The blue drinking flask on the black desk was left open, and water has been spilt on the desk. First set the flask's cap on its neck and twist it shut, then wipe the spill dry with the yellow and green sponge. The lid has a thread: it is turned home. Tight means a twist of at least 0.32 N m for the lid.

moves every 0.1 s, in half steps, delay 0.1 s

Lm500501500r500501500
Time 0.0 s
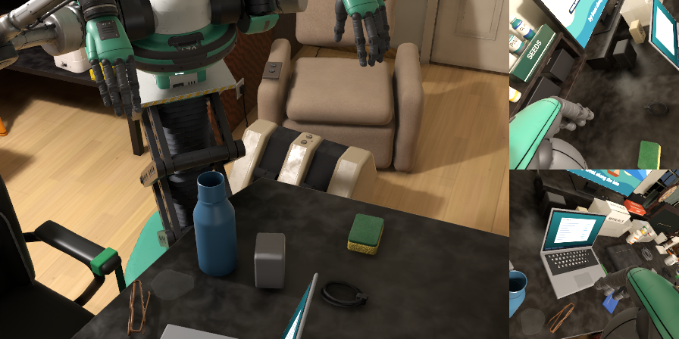C536 R436637506500600500536500407096t515488623i521606624m504606625r487607622l472604602e357634550 L543633536500600499464501593096t515512623i521394624m504394625r487393622l472396602e563633624

R500506500502500496500 L488510501500502500500t500499500i500501500r500504500l500503501
R500516500502502492500 L473526501500504500500t500489503i500505502m500503501
R501532498503504484500 L449550500500506500500t500498501i500502501m500503500l500501500
R501546494503506475500 L425572500500508500500t500499500i500501501l500502501
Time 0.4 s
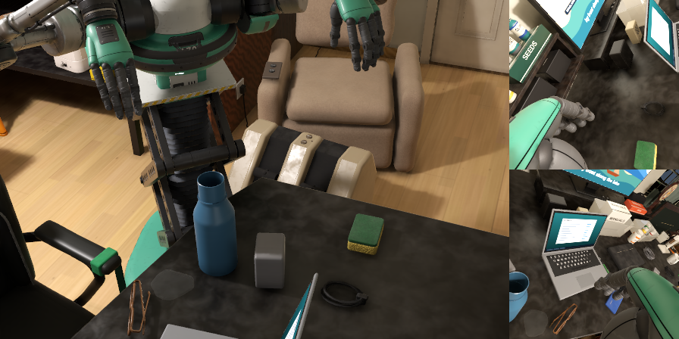C536 R436640506504600501535499406096t515488623i521606624m504606625r487607622l472604602e356635550 L539637536500600499466501594095t515507625i521397625m504396626r488397622l472399603e563634624

R501562494506508465500 L410588499500510500500t500502499
R503574495508510460500 L403592498500512500500
R503582495510512456500 L402594500502512501500e494526480
R503584493508512455500 L404594501502512501500e491524476
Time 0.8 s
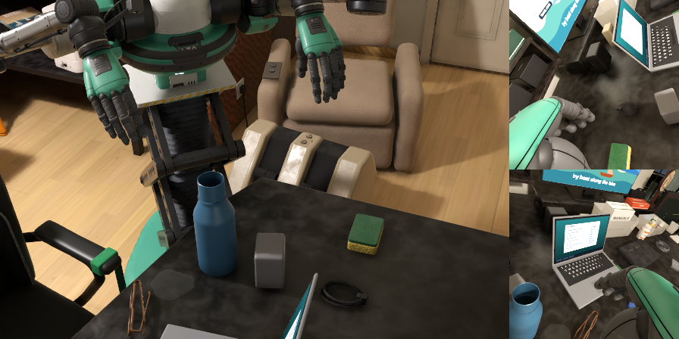C536 R438653505529596505528496404096t515488623i521606624m504606625r487607622l472604602e347643556 L521655536501600499473501596096t515508624i521398625m504397625r488397622l472400604e563640622

R505584494508510455500 L404594501499512502500
R504584495508510455500 L402592500499512502500
R504586495508512455500 L402594500500512500500
R505586494508512455500 L403592498500512500500
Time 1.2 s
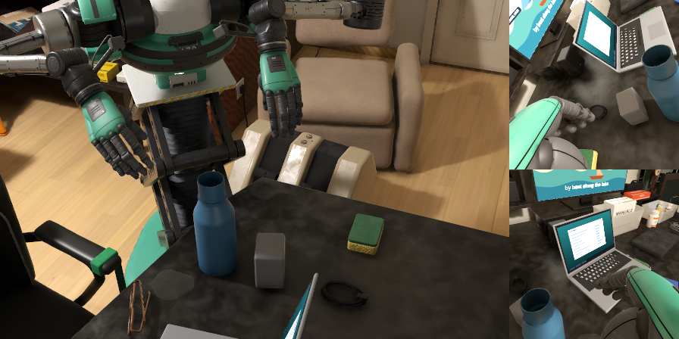C536 R440670503558581507519494402096t515488623i521606624m504606625r487607622l472604602e336650566 L501675536500600499482501598096t515508624i521398625m504397625r488397622l472400604e560646615

R505586494508512455500 L403592498500512500500e464534450
R507584494508512455500 L403592498500512500500e458534449
R506578496506510459500 L406590497499512502500e454538452
R505566498506508463500 L413582496499512502500e452538457
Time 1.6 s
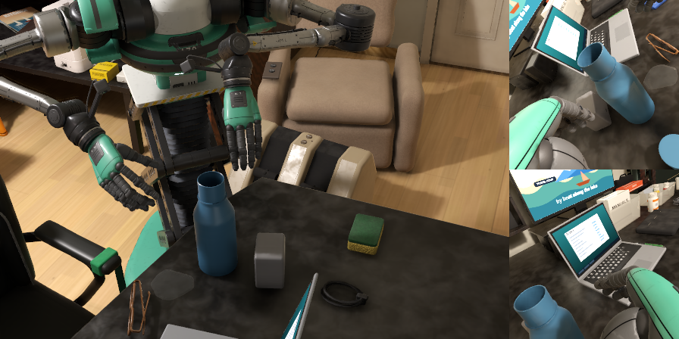C536 R442687501581559505509496400096t515488623i521606624m504606625r487607622l472604602e332653572 L481694535501600500490500600095t515508624i521398625m504397625r488397622l472401604e553653604

R504556500506506469500 L424578497500510500500e454538462
R506542501505504476500 L445574498500508500500e464536474
R506538501504504482500 L462572500e474534485
R505528498504504486500 L476562500499504502500
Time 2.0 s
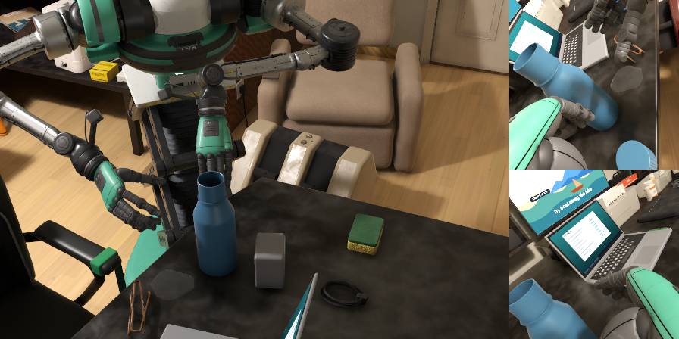C536 R443698501591541503505498400096t515488623i521606624m504606625r487607622l472604602e333659572 L466711534501600500497500600095t515508624i521398625m504397625r488397622l472401604e544661596

R502522496503504488500 L487550500
R499516497502504492500 L497534501t501501500
L500514500t500501500
hold
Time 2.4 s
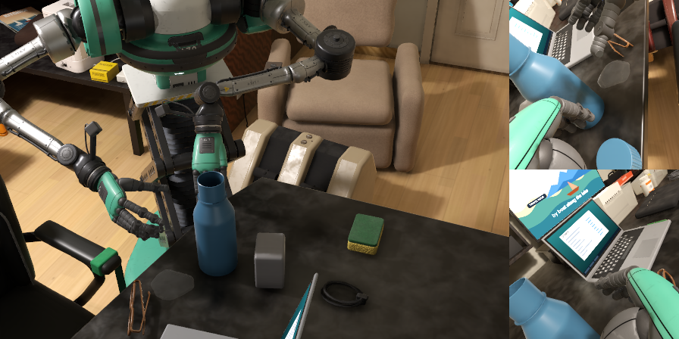C536 R444702500594535502502500400096t515488623i521606624m504606625r487607622l472604602e334667574 L464720534500600500498500600096t516508624i521398625m504397625r488397622l472401604e541666596

hold
hold
R502500501501500498500
hold
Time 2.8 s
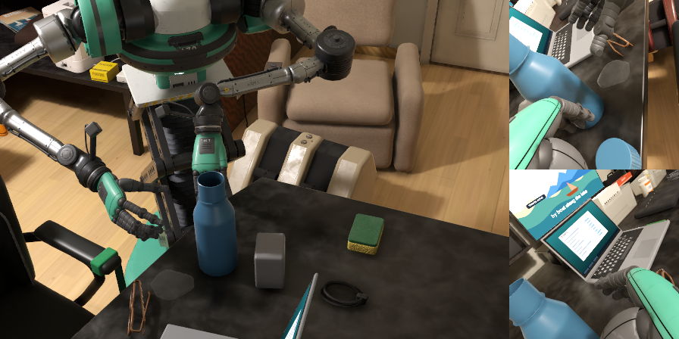C536 R444702500594535502502500400096t515488623i521606624m504606625r487607622l472604602e334668575 L464720534500600500498500600096t515509624i521398625m504397625r488397622l472401604e541666596

hold
hold
L499518497t500494500i500506500m500505500r500505500l500518505
L496538494
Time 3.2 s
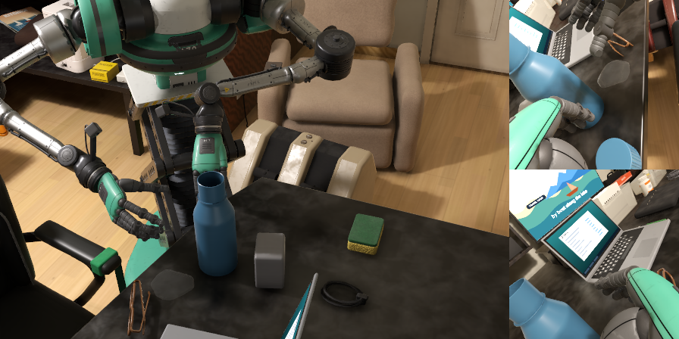C536 R444702500594534502502500400096t515488623i521606624m504606625r487607622l472604602e334669575 L464720534500600500498500600095t515508624i521398625m504398625r488397622l472401605e541666596

L494554495t500495500i500505500m500505500r500505500l501514503
L495558497t500495500i500505500m500505500r500505500l501507500e487522498
L498554499t500495500i500505500m500505500r500505500l500505500
R499498502 L500540500t500495500i500505500m500505500r500505500l500505500
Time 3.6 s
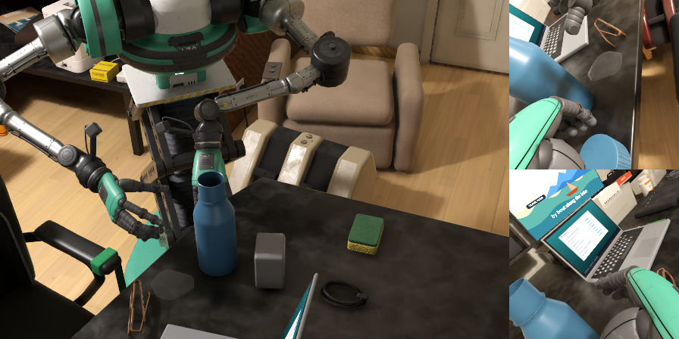C536 R444702500594534502502500400096t515488623i521606624m504606625r487607622l472604602e334669575 L463731533500600500498500600079t515500624i521407625m504405625r488405622l473421609e539671596

L500520500t500495500i500505500m500505500r500505500l500506500
L499506502t500495500i500505500m500505500r500505500l500505500
R500500500 Lt500495500i500505500m500505500r500505500l500505500
Lt500495500i500505500m500505500r500505500l500505500
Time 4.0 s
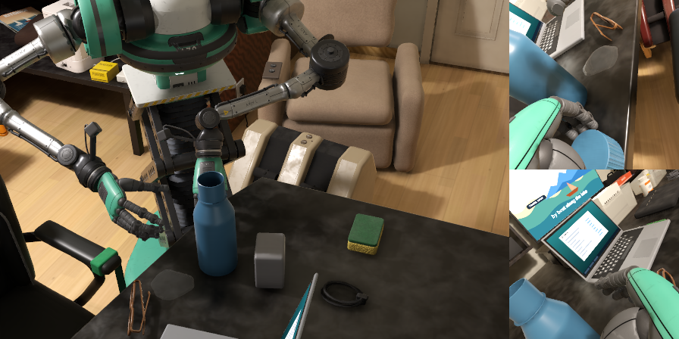C536 R444702500594534502502500400096t515488623i521606624m504606625r487607622l472604602e334668575 L463735533500600500498500600067t515494624i521413625m504411625r488411621l472427609e538673596

Lt500495500i500505500m500505500r500505500l500505500
Lt500495500i500505500m500505500r500505500l500505500
Lt500495500i500505500m500505500r500505500l500505500
L500488500t500495500i500505500m500505500r500505500l500505500
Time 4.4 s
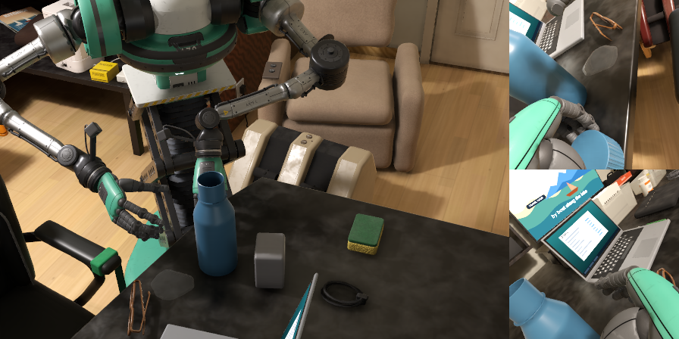C536 R444702500594534502502500400096t515488623i521606624m504606625r487607622l472604602e334669575 L463735533500600500498500600055t515489624i521419625m504417625r488418621l472434609e538673596

L500468500500498500500t499500500i500501500m500499500r500505500l500505500
L499438497500492500500t500486498i500506499m500503499r500504500l500486500
L500406491500484500500t502471495i500513498m500507499e495460482
L496384485501474498500t503460489i500520496m500512497e482450472
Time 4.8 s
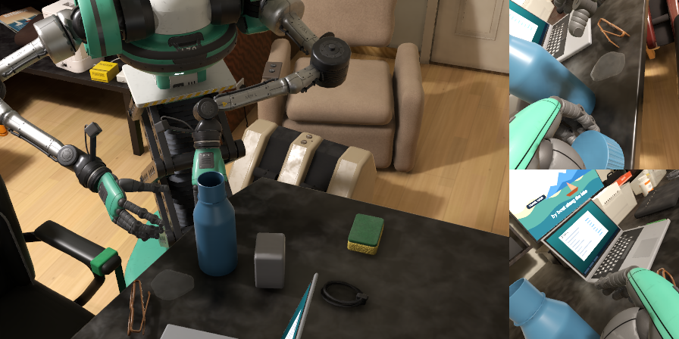C536 R444702500594534502502500400096t515488623i521606624m504606625r487607622l472604602e334669575 L463727533500600500494500600052t515487624i521421625m504418625r488423622l472430610e539671596

L492374474501460498500t503462490r500506499e461448461
L489374466500448500500t503462489i499523495m500515497l500502500e444448456
L489374462500444500500e433442455
R507502499 L490376460501444498500e429416458
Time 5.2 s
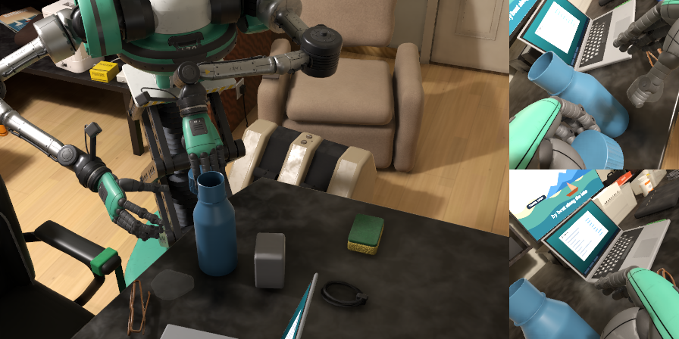C536 R444702500594534502502500400096t515488623i521606624m504606625r487607622l472604602e334668575 L462701527500600500465500594050t516485624i521422625m504418625r487423621l472424609e532661588

R523504498 L490376460501444498500t502461488r501506499e425384467
R541508497e525538485 L500386453501444498500e424370482
R557510496497500501500e536554484 L519404436501446498500e425386495
R563514497e543564485 L534436423500450500500e425424500
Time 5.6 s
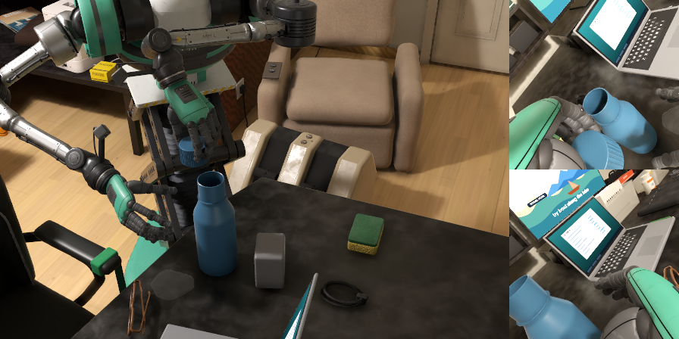C536 R450703500594534502502500400096t515488623i521606624m504606625r487607622l472604602e336672573 L461677517500600501431500572049t517485624i521422625m503419625r487424621l472425609e517639582

R563514497e546562487 L541474418498454499500
R558514499e545560493 L538500425498462499500
R556514498e548558496 L528508445498474499500
R550514502e547554500 L518508467498484499500t500461488m501514497
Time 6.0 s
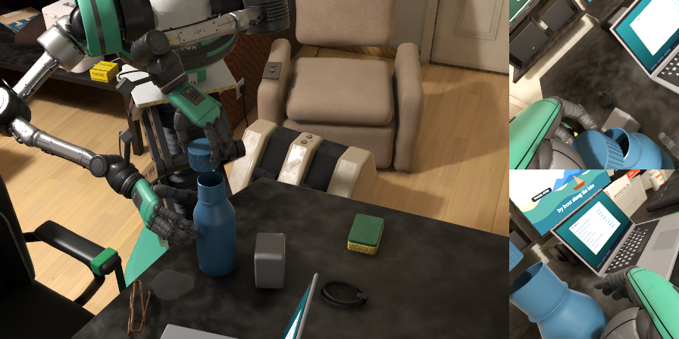C536 R463707499594535502502500400096t515488623i521606624m504606625r487607622l472604602e345685570 L469671502500600501412499548049t517485624i521422625m503419625r487424621l472425609e501631581

R539508501e540544504
R526506501e529532505 L504502497
hold
R504502502
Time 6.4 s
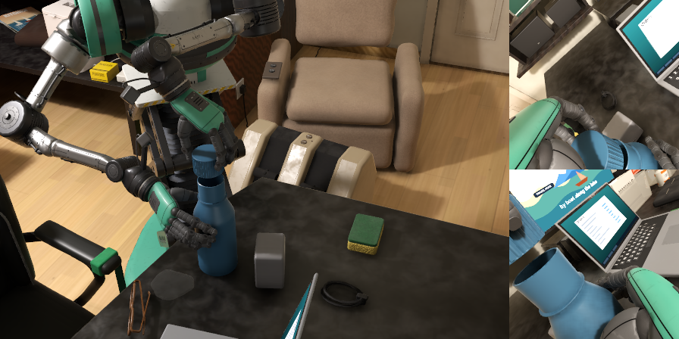C536 R470709500594535502502500400096t515488623i521606624m504606625r487607622l472604602e354694571 L471672499500600500410500544049t516485624i521422625m504419625r487424621l472425609e496632580

hold
hold
Rt500505501i500495501m500495500r500495500l500497502 L500500500
L501502498
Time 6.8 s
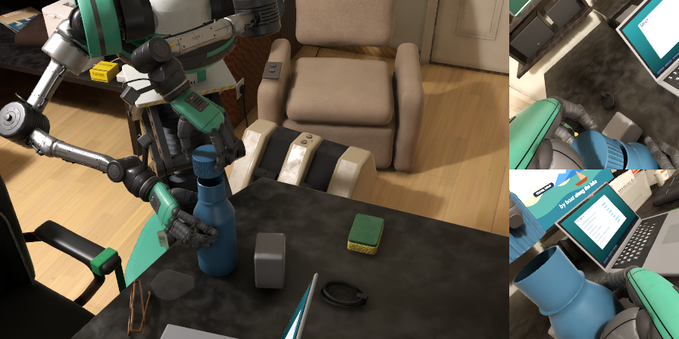C536 R470709500594535502502500400096t515488623i521605624m504606625r487606622l472604602e354695571 L471672499500600500410500544049t516485624i521422625m504419625r487424621l472425609e496632580

Rt500504501i500495501m500495500r500495500l500497502 L502504496
Rt500506500i500494500m500495500r500495500l500496502
Rt500506500i500499500m500495500r500495500 L501502498
Rt500505500m500495500r500495500l500497501 L499502497
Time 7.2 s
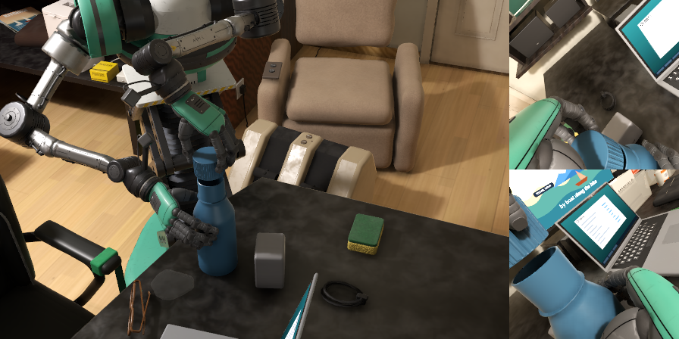C536 R470709500594535502502500400088t515496624i521598625m504599625r488599622l472599605e354695571 L471673498500600500410500544049t516485624i521422625m504419625r487424621l472425609e496633580

Rt500505500m500495500r500495500 L500502496
Rt500505500m500500501r500495500 L502502496
Rt500507501i500496501m500498500r500497500l500497502
Rt500521500i500488502m500493500
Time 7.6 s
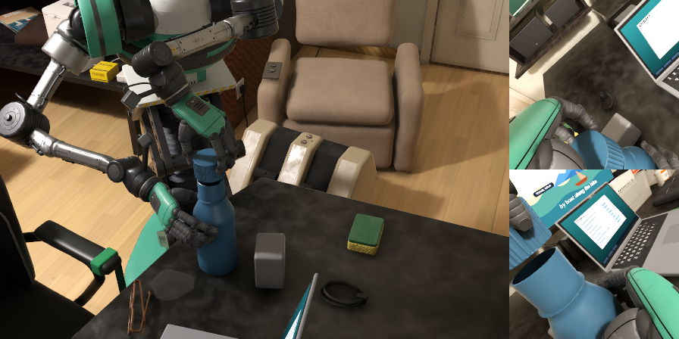C536 R470709500594535502502500400084t516500624i521600625m504597626r487594621l472597606e354695571 L471673497500600500410500544049t516485624i521422625m504419625r487424621l472425609e495633580

Rt501536497i499481502m500489499r500495500
Rt502541495i499480501m500487499r500494500
Rt502540494i499478501m501486499r501493501l500498501
Rt501540494 L502504501502500505500
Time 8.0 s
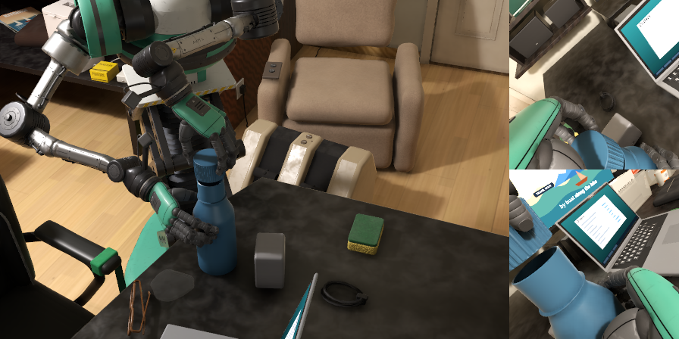C536 R470709500594535502502499400078t516503625i521597626m504596625r487594621l472594608e354695571 L471673498500600500410500544049t516485624i521422625m504419625r487424621l472425609e495633580

L504508500505500509500
L507510499506500512500
L505510498506500512500
L504512500505500509500
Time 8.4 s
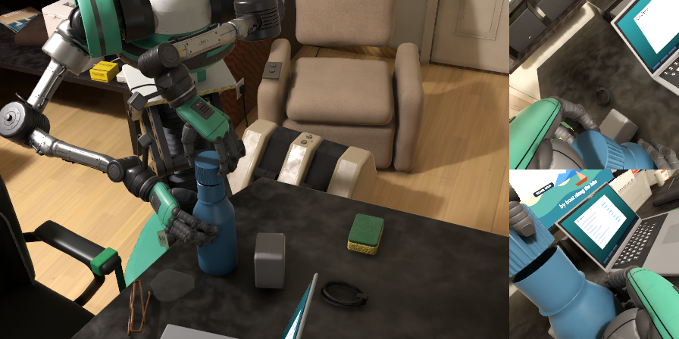C536 R470709500594535502502500400078t516503625i521597626m504596625r488594622l472592608e354695571 L472675497494600503410493544049t516485624i521422625m504419625r487424621l472425609e496634580

L499508502
L494502504501500503500
L489502504500500500500
L492506503497500496500
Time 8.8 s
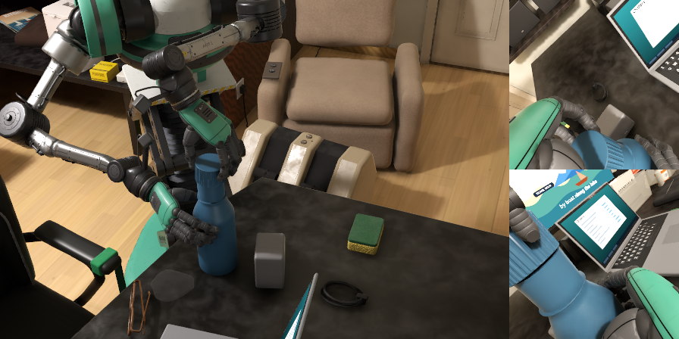C536 R470709500594535502502499400078t516503625i521596626m504596625r488594622l472592608e354695571 L471677498491599505411490543049t516485624i521422625m504419625r487424621l472425609e497635580

L495512502497500492500
L499512502496500489500t499461488m501514497
L499512502494500488500
L499510502494500490500
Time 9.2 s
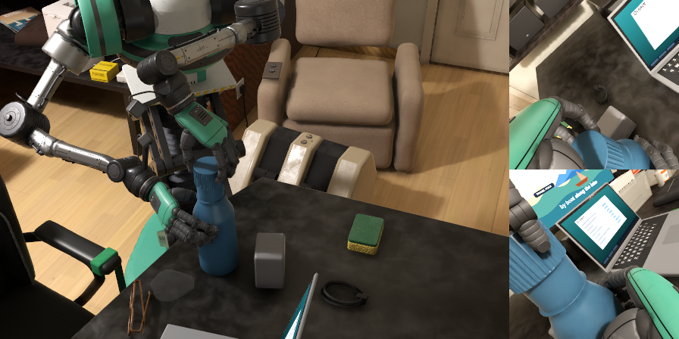C536 R470709500594535502502499400078t515503625i521597626m504596625r488595622l472592608e354695571 L471679498497600502410496544050t515485624i521422625m504418625r487423622l472425609e496636579

L499512502
L502512501
L502512501
L500510500
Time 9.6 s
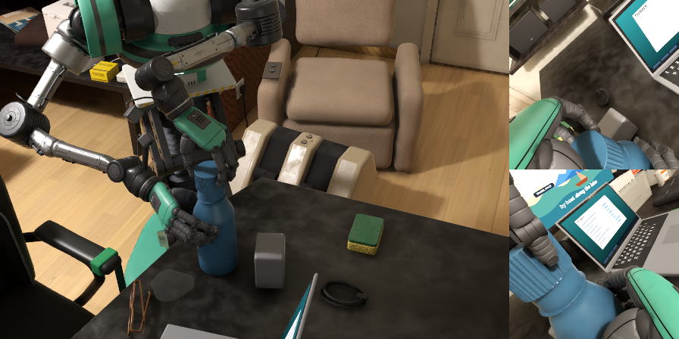C536 R470709500594535502502499400078t515503625i521596626m504596625r488595622l472592608e354695571 L471681498500600500410500544050t514485624i522423625m505418625r488423622l472425609e497637579

L500510500t502461488i498521495
L500510500
L500512500
L499512502
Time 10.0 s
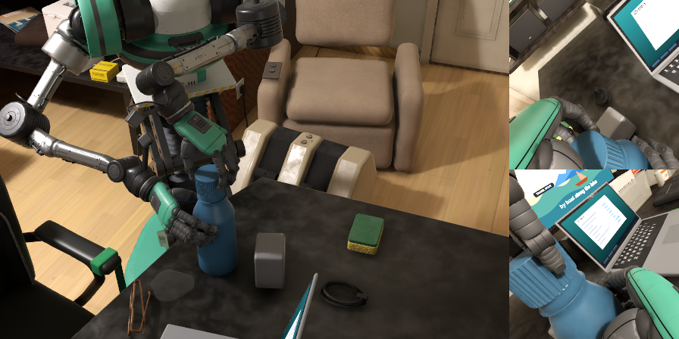C536 R470709500594535502502499400078t515503625i521597626m504596625r488595622l472592608e354695571 L471684498500600500410500544050t514485624i520422625m504418625r487423622l472425609e497638579

L499512502
L501508503
hold
L500500500
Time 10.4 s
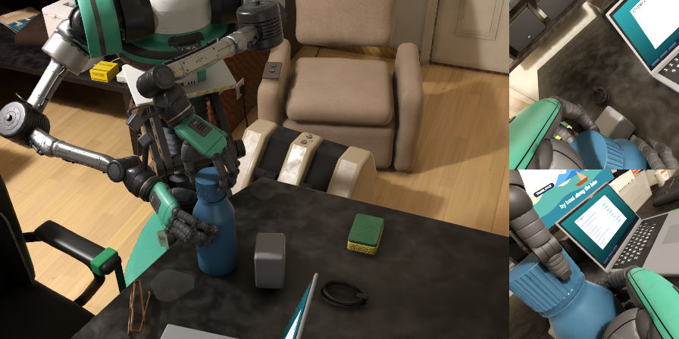C536 R470709500594535502502499400078t515503625i521596626m504596625r488595622l472592608e354695571 L471685498500600500410500544050t515485624i520422625m504418625r487423621l472425609e498639579

Rt501540494i500479501r500494500
hold
hold
hold
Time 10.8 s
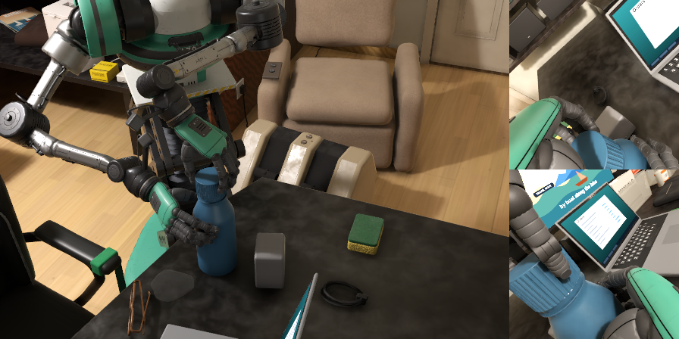C536 R470709500594535502502499400078t515503625i522596626m504596625r488595622l472592608e354695571 L471685498500600500410500544050t515485624i520422625m504418625r487423621l472425609e497639579

hold
L499500502500508500500
L499500502500530500500
L497500501500552500500
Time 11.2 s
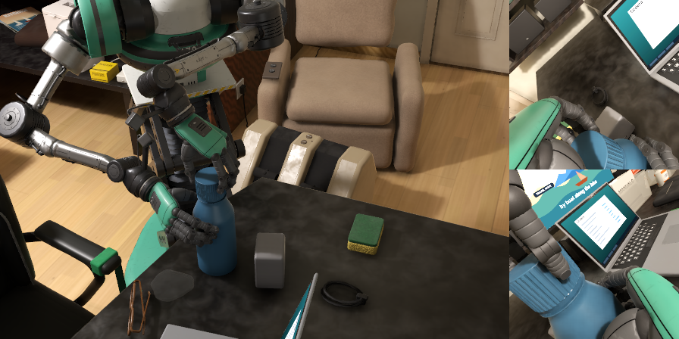C536 R470709500594535502502499400078t515503625i522596626m504596625r488595622l472592608e354695571 L471685498500600500412500548050t515485624i520422625m504418625r487423621l472425609e498639579

L498500504500566500500
L498500504500572500500
L498500504501572503500
L498500504501572503500
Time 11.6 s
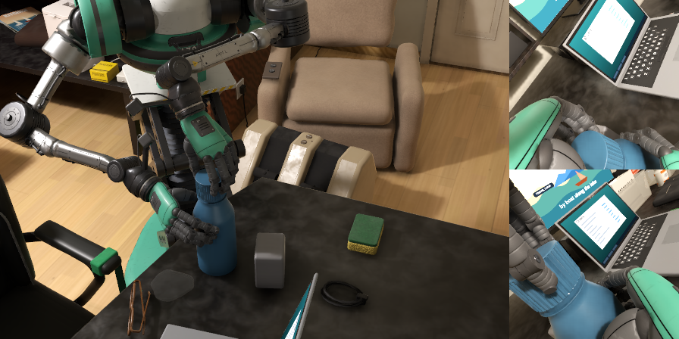C536 R470709500594535502502499400078t515504625i522597626m504596625r488595621l472592608e354695571 L470685498501600500443500582050t515485624i520422625m504418625r487423621l472425609e513638581

L498500504499572502500
L498502504500574500500
L500502504500574500500
L500502504499574502500
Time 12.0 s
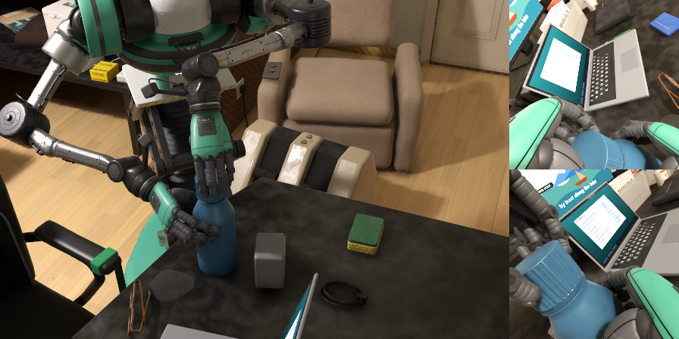C536 R470709500594535502502500400078t515504625i521597626m504596625r487595621l472592608e354695571 L469685499501600500492500600050t515485624i520422625m504419625r487423621l472425609e526641585

L500502504501572503500
L503502504501572503500
L503502504501574503500
L503502504499574502500
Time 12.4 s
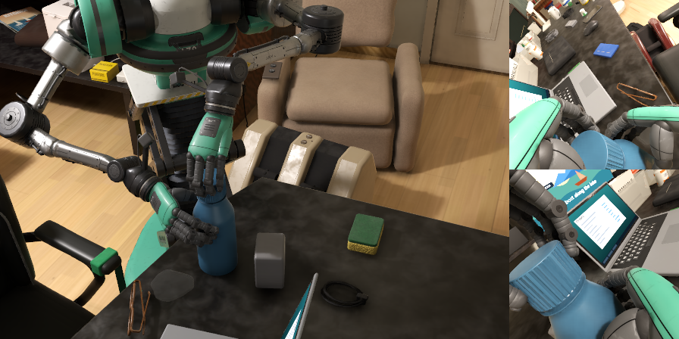C536 R470709500594535502502500400078t515504625i521597626m504596625r487595621l472592608e354695571 L470685500501600500542500591050t515485624i520422625m504419625r487424621l472425609e532646587

L503502504499572502500
L503502504501572503500
L501502503501574503500
L501502503501574503500
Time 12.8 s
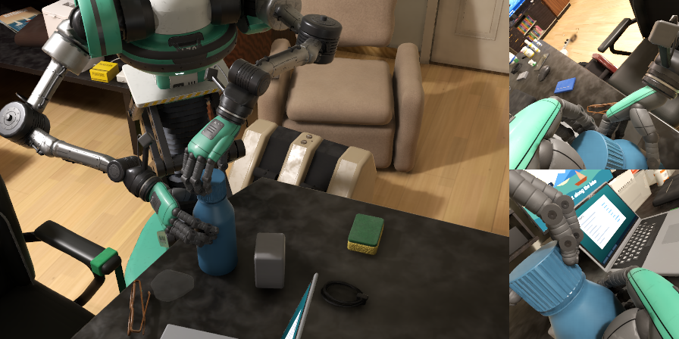C536 R470709500594535502502500400078t515504625i521597626m504597625r487595621l472592608e354695571 L471685501500600500581500558050t515485624i520422625m504419625r487424621l472425609e530652586

L501502503500574500500
L501502503502566501500
L499502502501542503500
L497502501501518503500
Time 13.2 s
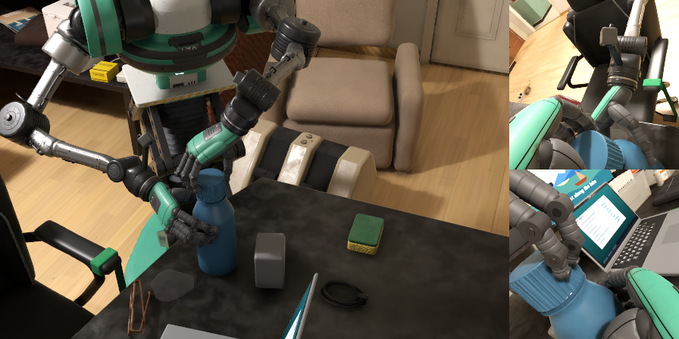C536 R470709500594535502502500400078t515504625i521597626m504597625r487595621l472592608e354695571 L471685501500600500599500514050t515486624i520423625m504419625r487424621l472425609e517651581

hold
hold
hold
L500500500500500500500
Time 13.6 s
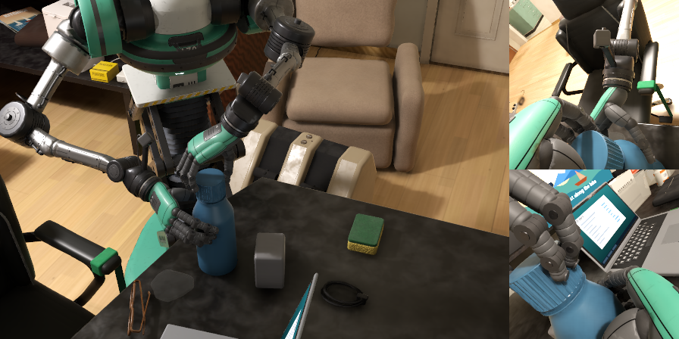C536 R470709500594535502502500400078t515504625i521597626m504597625r487595621l472592608e354695571 L471685501500600499599500510050t515486624i520423625m504419625r487424621l472425609e514650580

hold
hold
Rt500538494i499478501m500485499r501493501
hold
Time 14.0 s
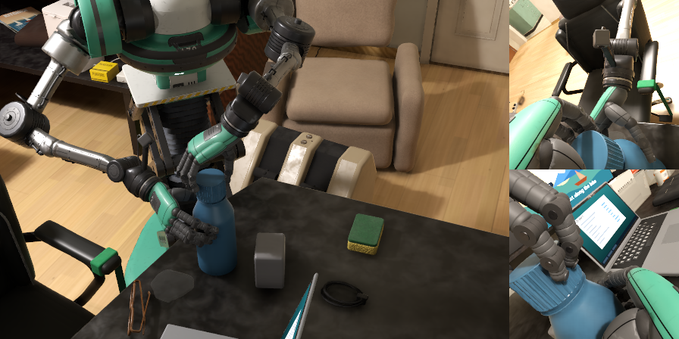C536 R470709500594535502502500400078t516504625i521597626m504597625r487595621l472592608e354695571 L472685501501600499599500510050t515486624i520423625m504419625r487424621l472425609e514650580

L500500500500500500500
hold
hold
hold
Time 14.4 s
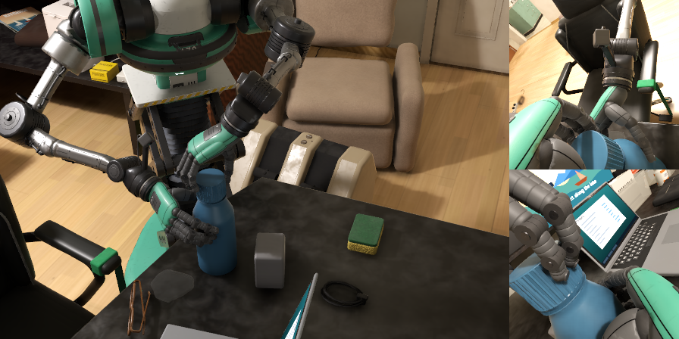C536 R470709500594535502502500400078t516504624i521597626m503596625r487595622l472592608e354695571 L472685501501600499599499510050t515485624i520422625m504419625r487424621l472425609e514650580

Lt500475495i500513498m500508499r501503500
Lt500496500i500502500m500501500r500501500
Lt500501500i500499500m500499500r500499500l500499500
Lt500501500i499499500m500499500r500498500l500498500
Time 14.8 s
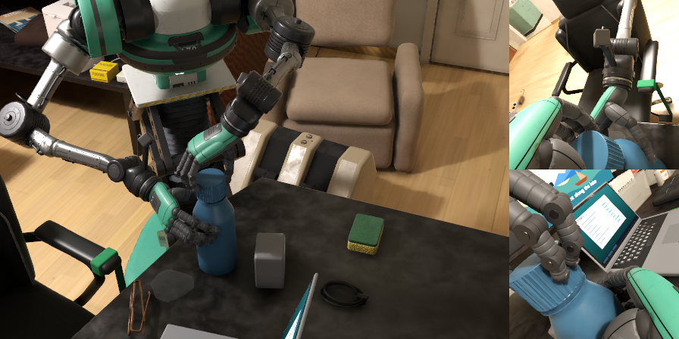C536 R470709500594535502502500400078t515504624i521597626m503596625r487595622l472592608e354695571 L472685501501600499599499510052t516487625i521422625m504418626r487423622l472425609e514650580

Lt500501500i499498500m500498500r500497500l500497500
Lt499501500i500498500m500497500r500497500l500497500
Lt499508499i500493500m500493500r500493500l500490500
Lt499512499i500488500m500489500r500489500l501488500
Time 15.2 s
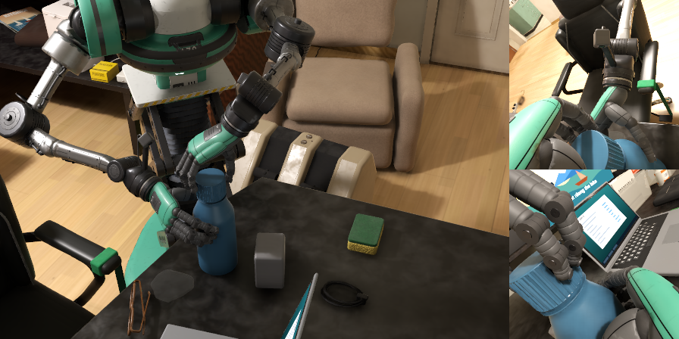C536 R470709500594535502502500400078t515504624i521597626m504596625r487595622l472592608e354695571 L472685501501600499599500510057t516490625i520419625m504415626r487420622l472421609e514650580

Lt500508500i500492500m500493500l501491499
Lt500502501i501497500m500499500
L499498502502494501500m500503500r500498500l500497499
L496500503502478501500t500498500
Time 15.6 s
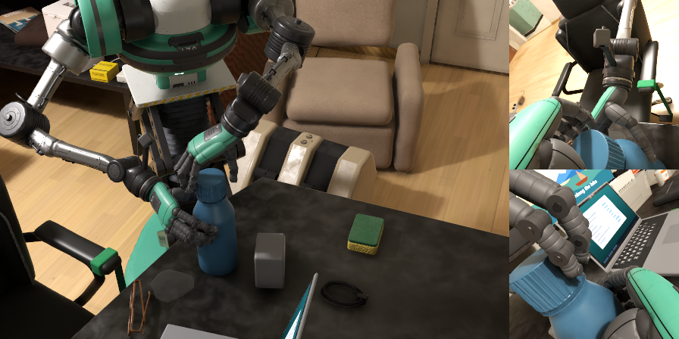C536 R470709500594535502502499400078t515504624i521597626m504596625r488595622l472592608e354695571 L472686501500600499599500510075t515499625i521409626m504408626r487410622l473413610e514650580

Rt499539494r501494500 L496502503500462500500
L497502501500446500500
L496500498500436500500
L496500498500430500500
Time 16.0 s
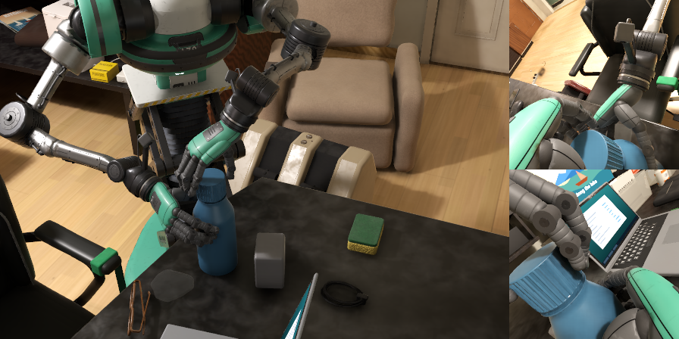C536 R470709500594535502502500400078t515504624i521597626m504596625r488595622l472592608e354695571 L471686501500600500592500540072t515497624i521410626m504410626r487409622l472407608e523653583

L495498497500430500500e543488521
L495498497500430500500
L497498496500432500500
L497498496500432500500
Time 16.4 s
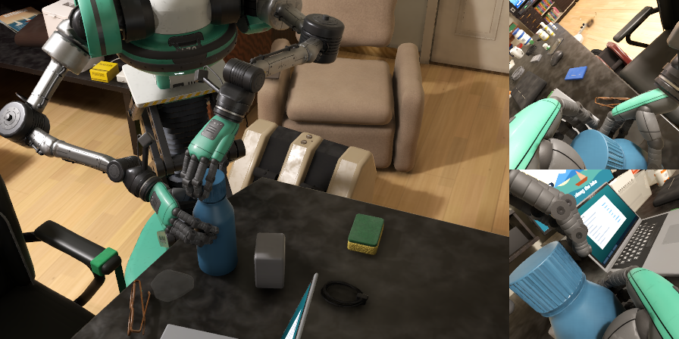C536 R470709500594535502502500400078t515504624i521597626m504596625r488595622l472592608e354695571 L470686501500600500562500579072t515497624i521410626m504410626r487409622l472407608e532652587

L498498495500430500500
L497498496500430500500e489472495
L497500496500430500500
L500498496498430499500
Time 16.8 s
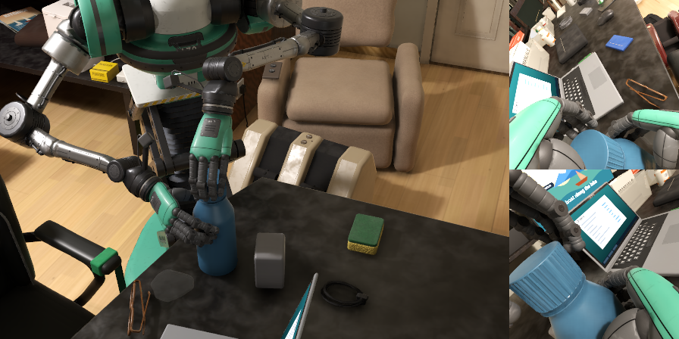C536 R470709500594535502502500400078t515504624i521597626m504596625r488595622l472592608e354695571 L470686500500600500517500599072t515497624i521410626m504410626r487409622l472407608e532647587

L500500496501432498500
L500500496501432498500
L499498497500430500500
L499498497500430500500e442486483
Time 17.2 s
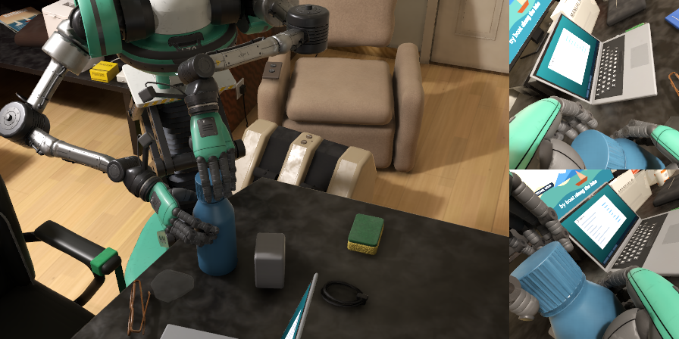C536 R470709500594535502502500400078t515504624i521597626m504596625r488595622l472592608e354695571 L470686499500600500469500595072t515497624i521410626m504410626r487409622l472407608e524644584

L501500498501432498500
L502500496501432498500
L501500498501432498500
L503500499500436500500
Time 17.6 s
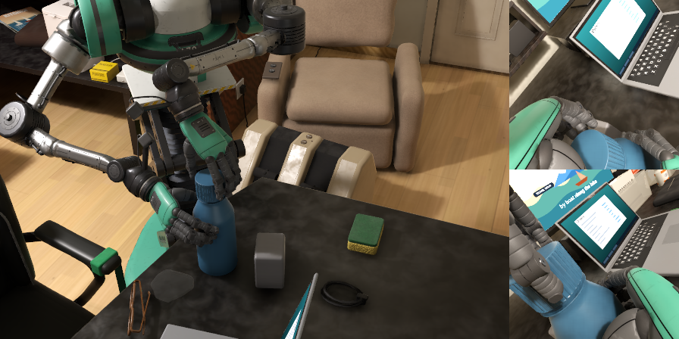C536 R470709500594535502502500400078t515504624i521597626m504596625r488595622l472592608e354695571 L471686498500600500427500568072t515497624i521410626m504410626r487409622l472407608e511642580

L503500499500448500500
Rt501539495m501485500r500493501 L502500501501470498500
hold
hold
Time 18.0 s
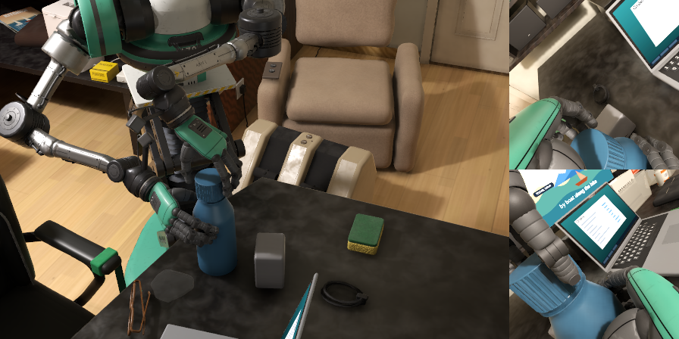C536 R470709500594535502502500400078t515504624i521597626m504596625r487595622l472592608e354695571 L471686498500600501410500543072t515497624i521410626m504410626r487409622l472407608e498643578

hold
Lt500496500i500504500m500504500r500504500l500504501
Lt500495500m500505500r500505500l500505501
Lt500495500i500504500m500505500r500505500l500505501
